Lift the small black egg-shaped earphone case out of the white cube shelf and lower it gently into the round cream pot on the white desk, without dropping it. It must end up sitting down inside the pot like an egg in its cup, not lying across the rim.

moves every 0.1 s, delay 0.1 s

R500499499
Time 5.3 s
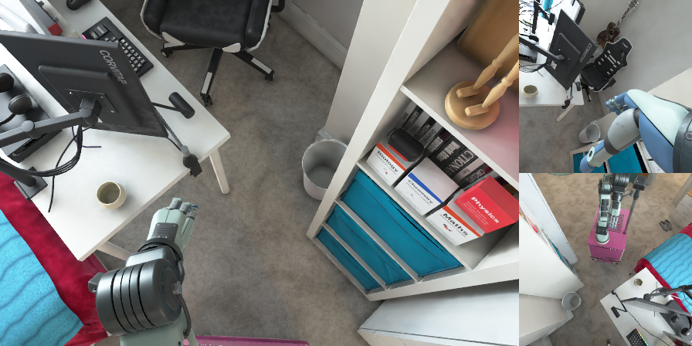C571 R460680283500600500505500600080t513490603i518589604m503590605r489590602l476588586e489697179

Rm500499500
Ri498500500m500484499r500491501l500498501
Ri496500500m500463488r500464495l502480506
Ri496500500m501454468r502447472l505455497
Rm502466464r502458456l506449473
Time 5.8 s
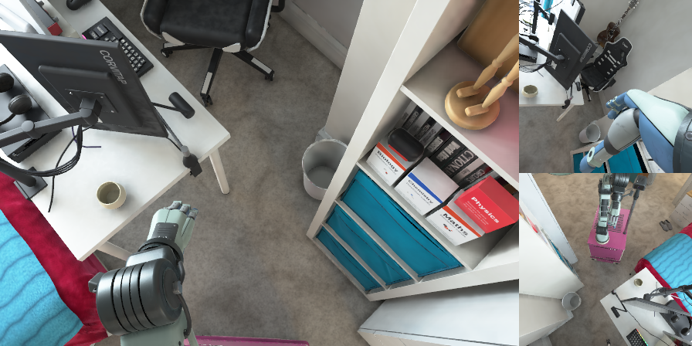C571 R460680283500600500505500600072t513490603i515589604m503560598r489563601l478574591e489697179

Rm501486474r502482464l503470461
Rl502491469
Rm500499494l500500489
Rt500501500i499499500r500501496l500500496
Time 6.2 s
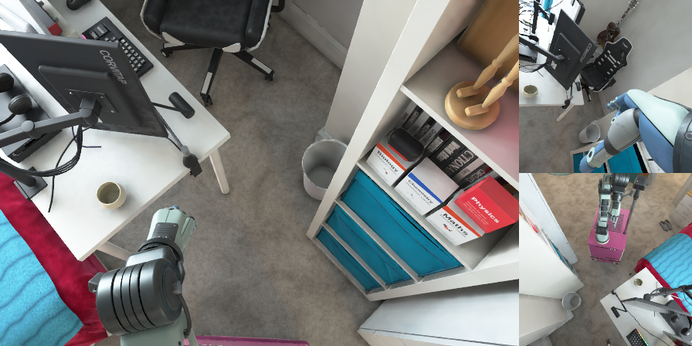C571 R460680283500600500505500600060t513489603i513588604m505537566r491533559l482532553e489697179

R506501499503502501500t500509501i499491501
R517502499506504503500t500514501i500488501
R529503498510506505500t500506502i500496501r500500499
R538505499513508507500t500514501i500489500m500500498r500500498l501501498
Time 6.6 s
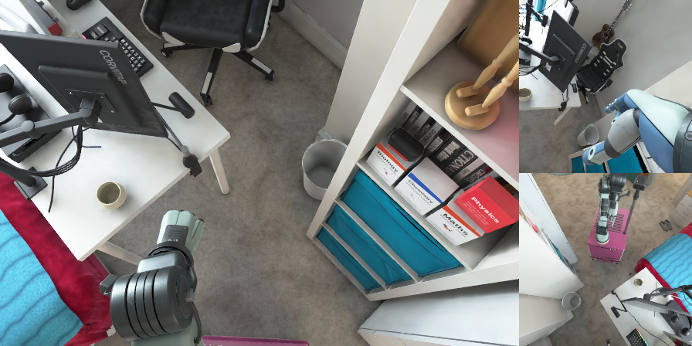C571 R465681283497600507509494599043t513500605i513576607m505536563r491534556l482532550e489697175

R542506499514509508500t500502500i500501499m501500500r500499500l501500500
R546507500515509509500t500503498i500501498r500500501
R549507500515509509500t500497499m500500501r500500501
R550507502514509509500t500500499i500499499
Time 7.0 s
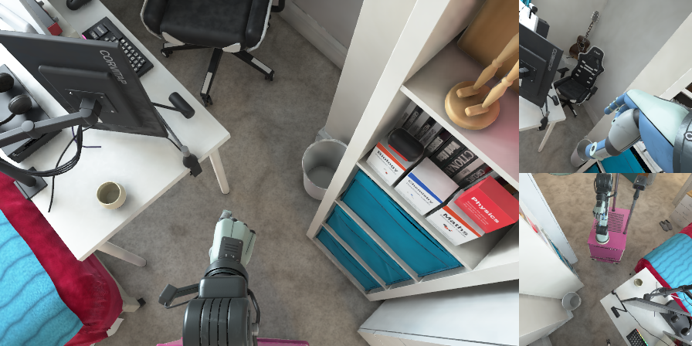C571 R484684284486595529524475594038t513505605i513575606m506536563r492534556l482533550e490702160

R552508503513509509500t500512500i500487500m500500499r500500499l500500499
R554508504513508510500t500502500i500497500m500501500r500500499l500501500
R553507505513507510500t500498500i500502500r501500500
R553507506511507510500r500500501
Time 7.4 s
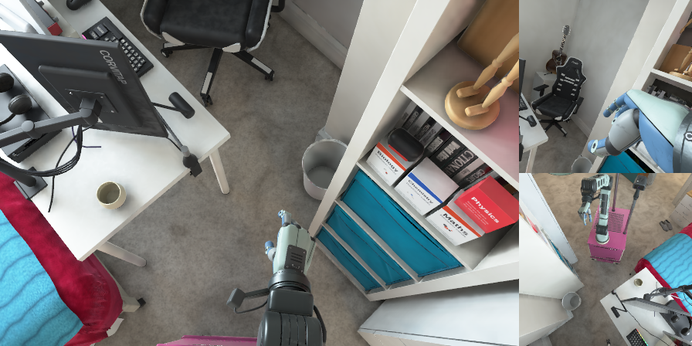C571 R507687287477584549540462583030t513510605i513569605m505537562r492534555l482533550e492705151

R553507507510506510500
R553507507509505510500m500499500l500499500
R553507508508504510500
R554507510508504509500
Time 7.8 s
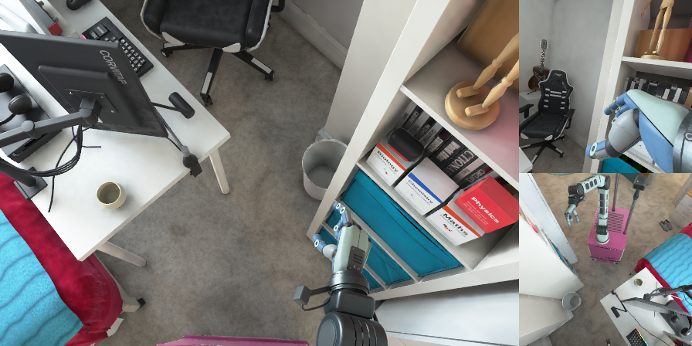C571 R531690291469572563553458574037t513505605i513573605m505537563r492534556l482533550e498706150

R553507510507503509500
R553506510506502510500
R553505511506502510500e539501513
R552504513505501509500
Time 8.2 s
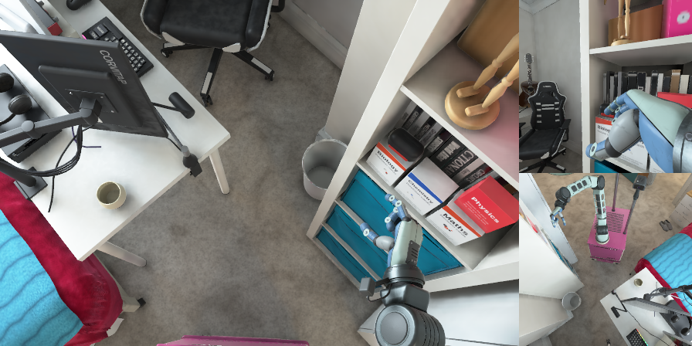C571 R555693296462560570562460568036t513505605i513573605m505536563r492534556l482532550e512705155

R543503514503500507500
R528501515
R514499511
R504499504
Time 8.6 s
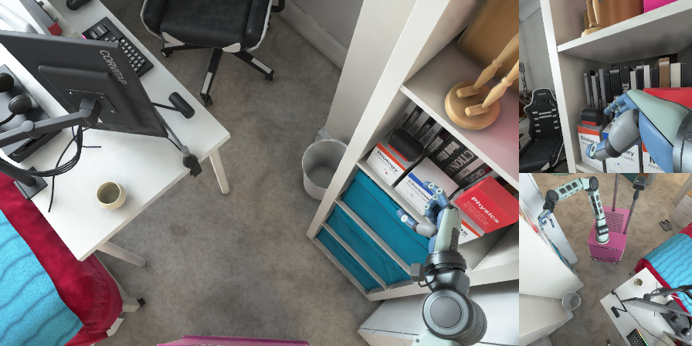C571 R571694303457554572565463566037t513505605i513573605m505536563r492534556l482532550e526706162

R500499499
R499499499501500500500
hold
hold
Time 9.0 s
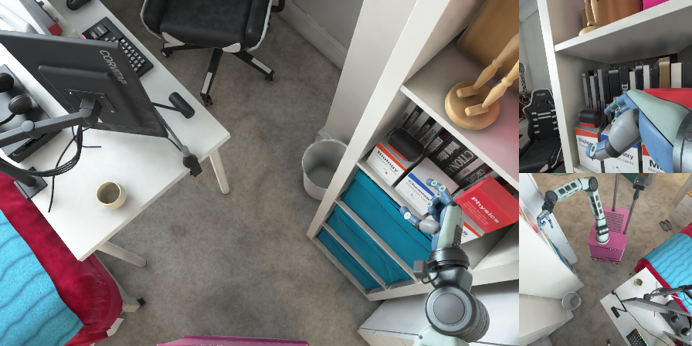C571 R572694303457553573565462566037t513505605i513573605m505536563r492534556l482532550e527706164

hold
hold
R498498499
R498497498
R498498498
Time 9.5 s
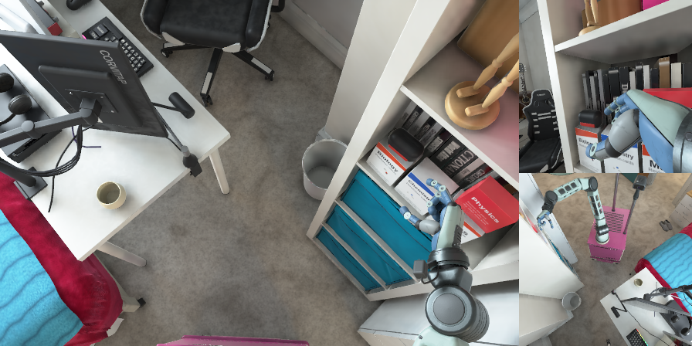C571 R572694303457553573565462566037t513505605i513573605m505536563r492534556l482532550e527706164

hold
hold
R498498501
R497498512497502497500
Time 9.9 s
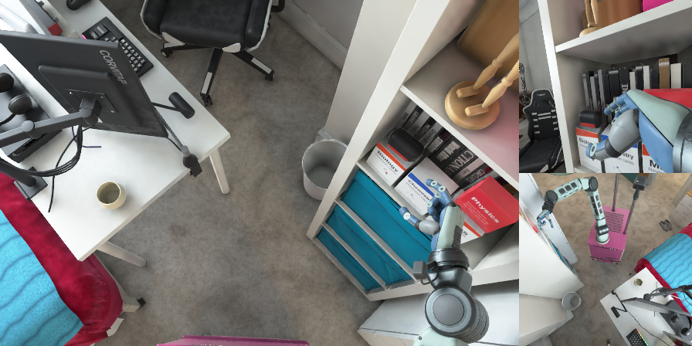C571 R572694303457553573565462566037t513505605i513573605m505536563r492534556l482532550e527706163

R496498525494505494500
R496499534492506493500
R499500538492506492500
R504502537494504494500
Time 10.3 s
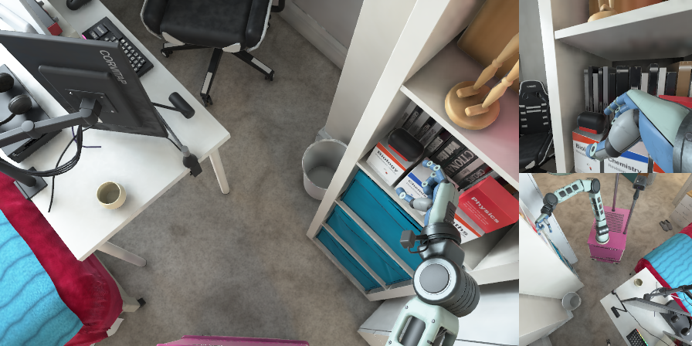C571 R571694315467563570567463565037t513505605i513573605m505536563r492534556l482532550e519700175

R510504530497502497500
R510509521499501498500
R507514513
R505515506
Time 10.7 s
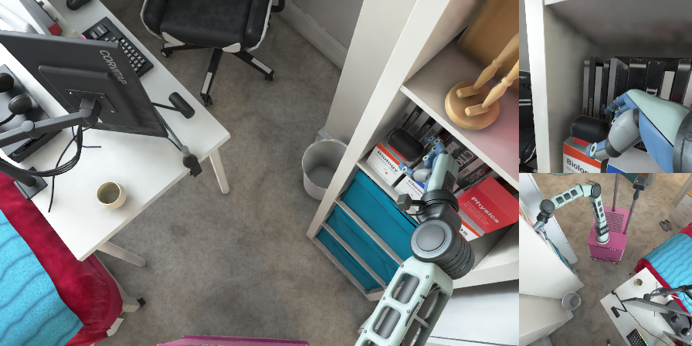C571 R575698327472568568567463565037t513505605i513573605m505536563r492534556l482532550e515697192

R502513504
R501507501
hold
R499499499
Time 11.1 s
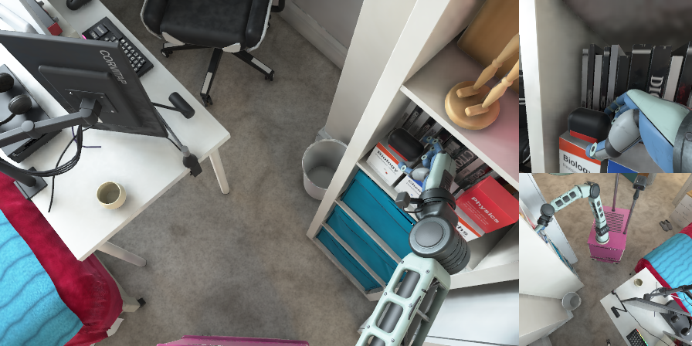C571 R577703329472568568567463565037t513505605i513573605m505536563r492534556l482532550e517697193

hold
Rt500504500i500496500
Rt500512500i500488500
Ri500488500
Rt500510500i500491500
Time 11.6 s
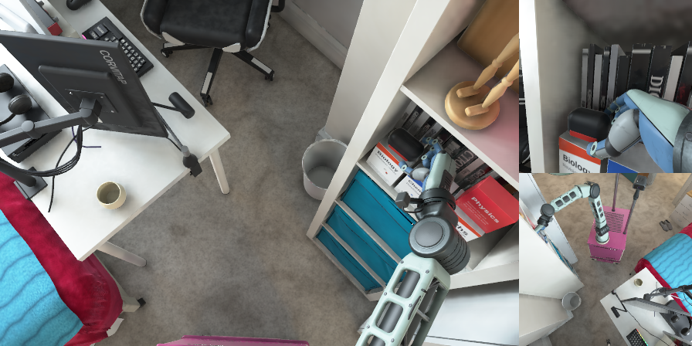C571 R577703329472568568567463565030t513510605i513568605m505536563r492534556l482532550e517697193

Rt500502499i501496499r500500499
Rt501512498i502487498m500500498r500500498l500501498
Rt502521495i503479494m500500497r500500497l501500498
Rt501523495i502478494l501500498
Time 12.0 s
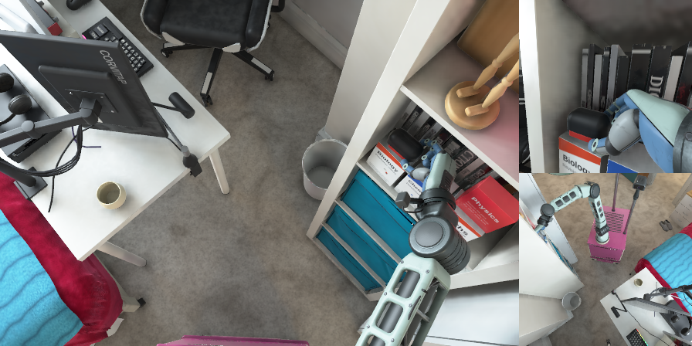C571 R577703329472568568567463565025t513512604i513564605m505536562r492534555l482533550e517697193

R499498499t501525494i502476494m500500497r500500498l501500498
R498493498r500500498
R496488497m500500497r500500498l500500498
R495486496r500500498l500500498
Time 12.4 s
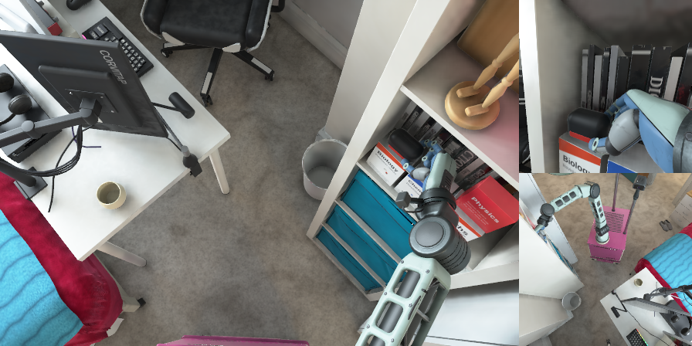C571 R577702329472568568567463565023t512513604i512562605m505536558r492534552l483533547e517697193

R496487496
R498491497m500500497r500500498l500501498
hold
hold
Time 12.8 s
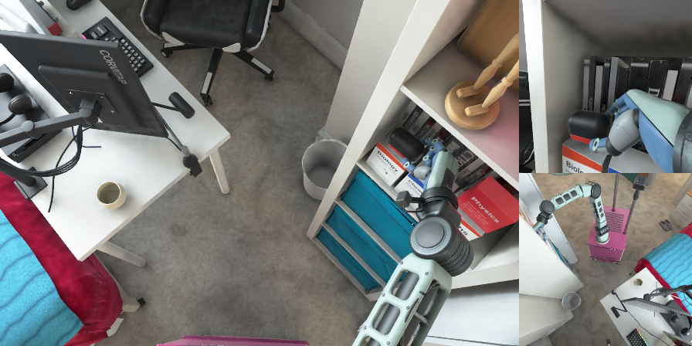C571 R575697328472568568567463565023t512513604i512562605m505536556r492533550l482533545e515697194

Rt504526493m500501499r500501498l500501499
R498499497
R490499489e500501484
R480498479e498502470
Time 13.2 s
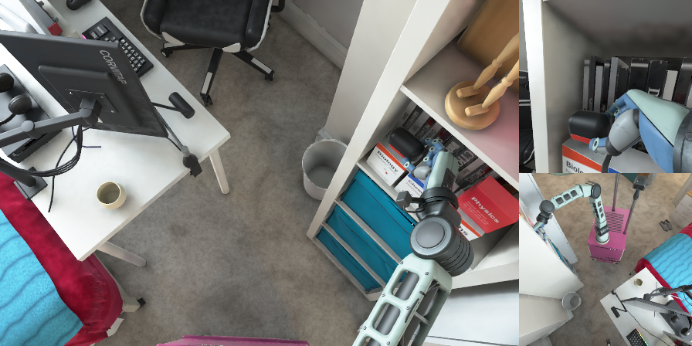C571 R575697328472568568567463565023t512514604i512562605m505537553r492534548l482535543e515697193

R473497471t502525494i504477493m500501499r499501499e493503462
R467497468e490505458
R461499469500499499500
R456502474501497496500
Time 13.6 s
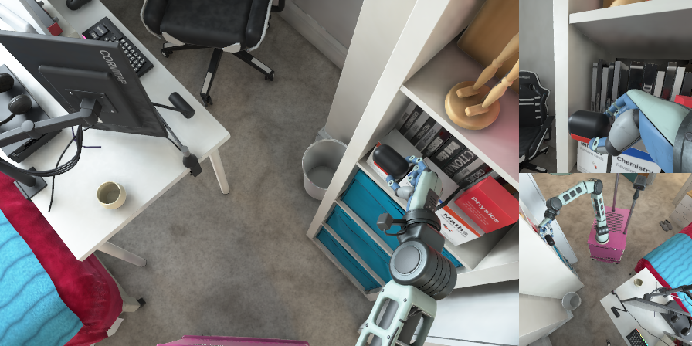C571 R564697316473568568567462564024t512514604i512562605m505538553r491535547l482535543e512698178

R453507487502495492500
R451513500503493490500
R451518511503491488500
R453519517504490486500
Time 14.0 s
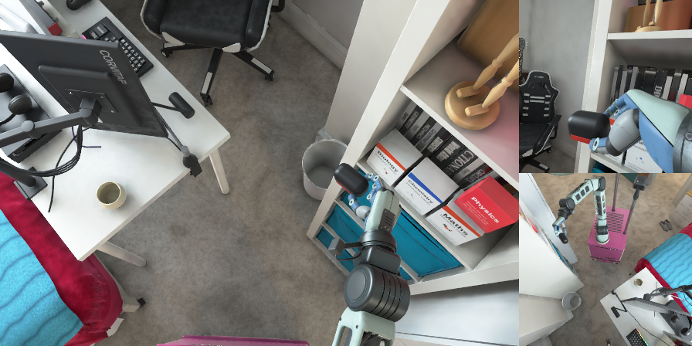C571 R544701310475568569558454567024t512513605i513562605m505538552r491535547l482535543e508701164

R452521519504490485500
R452522518504490485500
R452521516504490485500
R451522516504490485500
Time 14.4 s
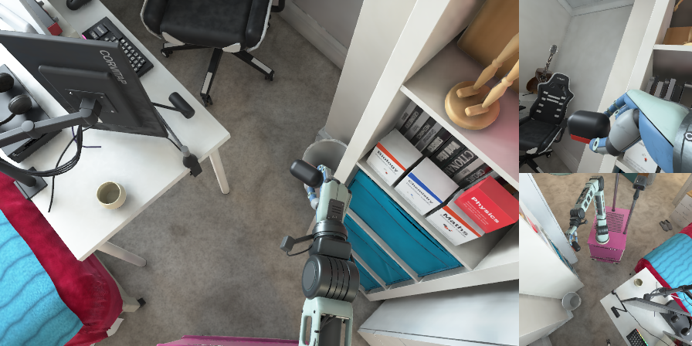C571 R524710318481569569536439571024t511513605i513562605m505538552r491535547l482535543e512702164

R451522514504490486500t504526494r500501500
R451522513504490486500
R451523512504490485500
R451523511504490485500
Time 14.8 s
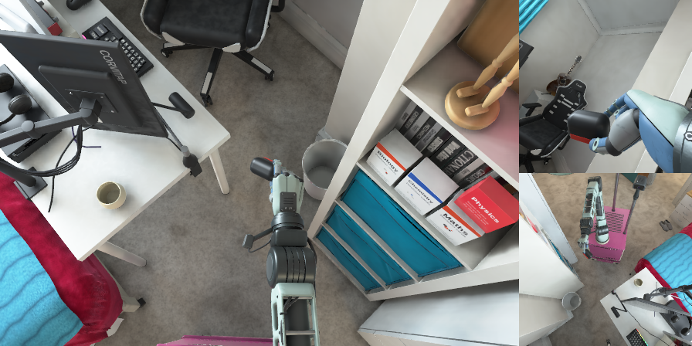C571 R503720325486569571510430570024t512513605i513562605m505538552r491536547l482535543e514700170

R450523509503490485500
R451522508503491486500
R451523507503490486500
R451524506503490486500
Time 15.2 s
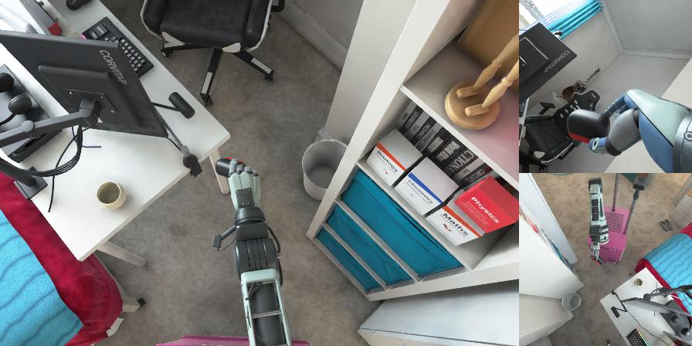C571 R481731330491568573483427566024t512513605i513562605m505538552r491536547l482535543e510698179

R451524505503490486500
R452523504503491486500
R450524502503491486500
R450525501503490486500
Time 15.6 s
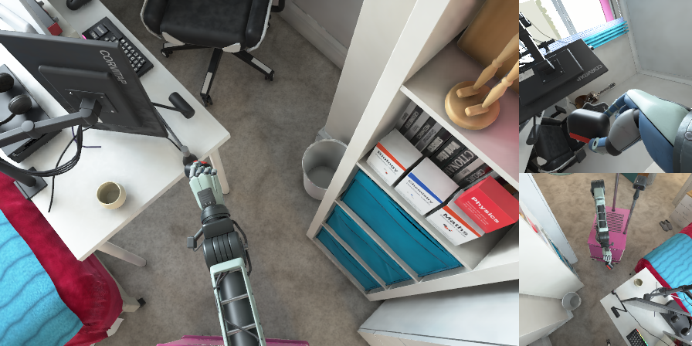C571 R460742333495566575458430559024t513513605i513562605m505538552r491536547l482535543e503696188

R451525501503490486500
R450525500503491486500
R451524499502491486500
R450525497502490486500
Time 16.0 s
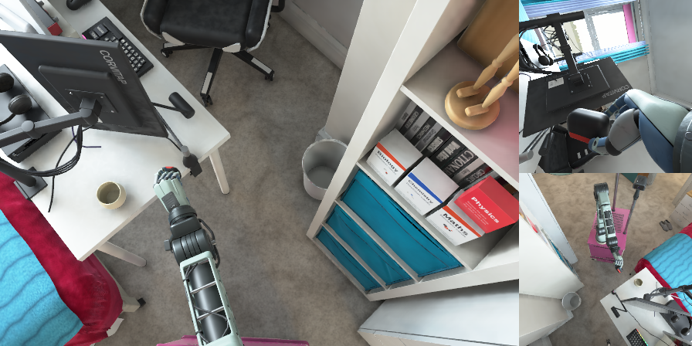C571 R438753333499563578437439548024t513513605i513562605m505538552r491536547l482535543e495695199

R450525496502491486500
R451524496502491486500
R452524495502491487500
R452524493502491487500
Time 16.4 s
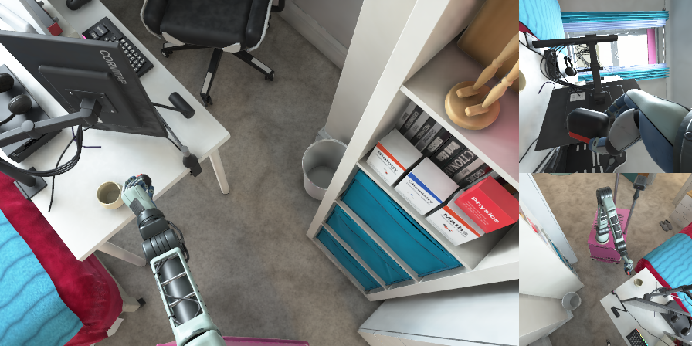C571 R416764332501561579419454536024t513513605i513562605m505538552r491536547l482535543e487695210

R452525493502491487500
R455527495502492487500
R459529501502493488500
R463532505502493490500
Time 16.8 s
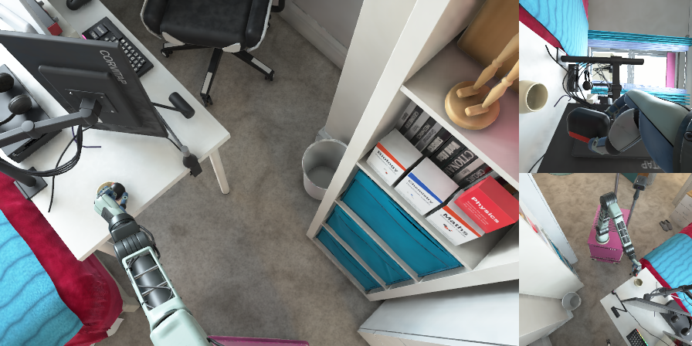C571 R396776330503558582407471524024t513513605i513562605m505538552r491536547l482535543e477698221

R473528507501494493500
R483520507501496495500
R491511504
R497502501
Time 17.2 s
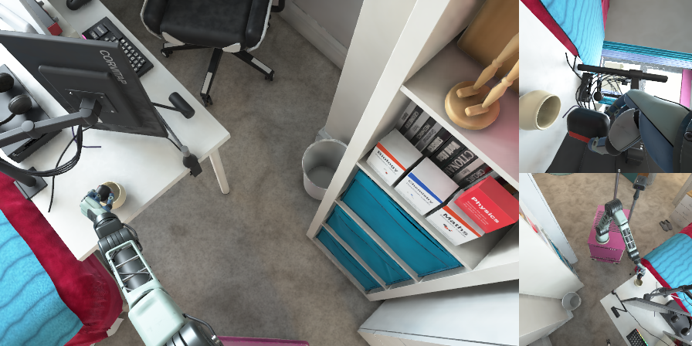C571 R383789334503556583403482515024t513513605i513562605m505538552r491536547l482535543e466703232

R500499499500500500500
hold
hold
hold
hold
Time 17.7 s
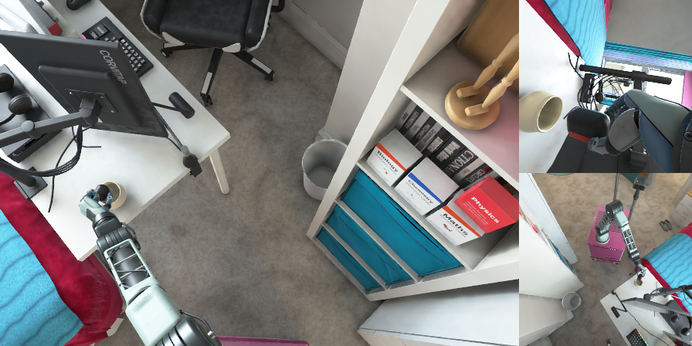C571 R382790334503556583403483515024t513513605i513562605m505538552r491536547l482535543e465703233

hold
R502498499
hold
hold
